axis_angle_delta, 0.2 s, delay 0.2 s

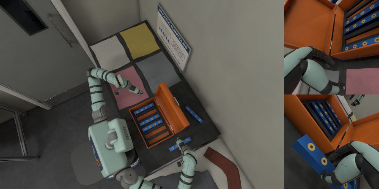R 540 -193 90, 14 0 -99, -1 100 -1, 20, tips 13 22 104, 19 54 106, 4 55 105. L 437 257 137, 13 12 -98, -69 73 0, 43, tips 12 -11 104, 18 -67 105, 4 -67 105. Base. Camera 359 -184 1319, 8 33 -94, 90 -44 -7

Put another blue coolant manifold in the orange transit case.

right position: -5.8 1.5 2.4; rotation: 0.71 0.66 -0.24 0.5; gripper: 0.5; thumb: 0.2 2.2 -0.8; index: -0.2 -1.4 -0.5; middle: 0.0 -0.8 -0.3
left position: 0.0 0.0 0.0; rotation: 0.36 -0.91 0.19 0.1; gripper: 4.4; thumb: 0.0 0.0 0.0; index: 0.0 0.0 0.0; middle: 0.0 0.0 0.0
